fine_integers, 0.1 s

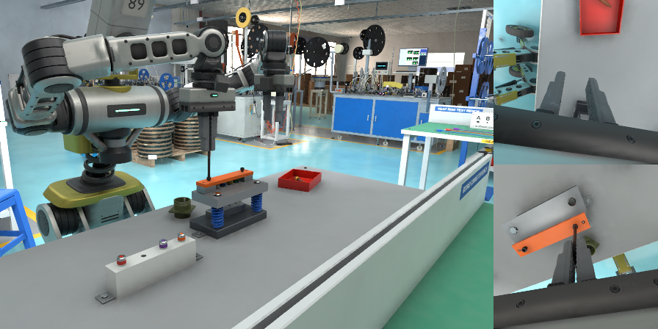R 452 -20 992, 0 0 -100, -20 -98 0, 5. L 375 310 1021, 0 0 -100, 100 -1 0, 30. Base. Camera 1032 -566 1143, -63 74 -24, 75 66 2
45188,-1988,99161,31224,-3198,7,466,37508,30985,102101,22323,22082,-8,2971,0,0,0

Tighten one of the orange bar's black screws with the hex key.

45303,-1813,99061,29322,-11201,-6,0,37522,30992,102101,22323,22082,-11,2971,-2,-1,3
